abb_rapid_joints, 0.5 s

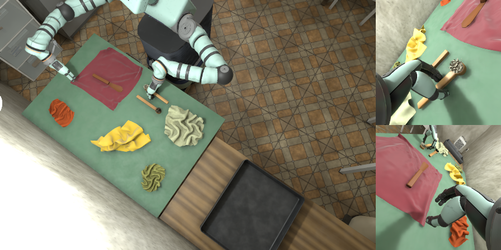R joints 101 54 -42 65 137 -106 -14, 690 -164 76, 0 0 -100, 14 99 0, 40, tips 13 13 104, 18 65 105, 4 66 105. L joints 88 93 -51 140 97 -92 100, 504 231 14, -9 0 -100, -100 3 9, 30, tips 13 -18 104, 17 -60 105, 4 -60 105. Torso joints 39. Base. Camera 797 667 1245, -20 -15 -97, -57 82 -1
T_ROB_R: MoveAbsJ [101.1,54.0,-41.8,65.5,136.7,-105.8,-13.6], vmax, fine, tool0;
T_ROB_R: g_MoveTo 40.2;
T_ROB_R: Set_thumb [12.9,12.7,104.3];
T_ROB_R: Set_index [17.6,65.4,105.2];
T_ROB_R: Set_middle [3.6,65.5,105.1];
T_ROB_L: MoveAbsJ [87.9,93.4,-51.0,140.0,97.3,-92.1,100.0], vmax, fine, tool0;
T_ROB_L: g_MoveTo 29.6;
T_ROB_L: Set_thumb [12.6,-18.0,104.4];
T_ROB_L: Set_index [17.4,-60.0,105.0];
T_ROB_L: Set_middle [3.9,-60.3,105.1];
Set_torso [38.9];
Set_base [0.0,0.0,0.0];

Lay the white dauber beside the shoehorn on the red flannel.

T_ROB_R: g_MoveTo 40.1;
T_ROB_R: Set_thumb [12.7,12.7,104.2];
T_ROB_R: Set_index [17.6,65.2,105.4];
T_ROB_R: Set_middle [3.4,65.3,105.3];
T_ROB_L: g_MoveTo 13.9;
T_ROB_L: Set_thumb [12.8,-26.4,104.4];
T_ROB_L: Set_index [17.4,-53.0,105.0];
T_ROB_L: Set_middle [3.0,-50.7,105.2];
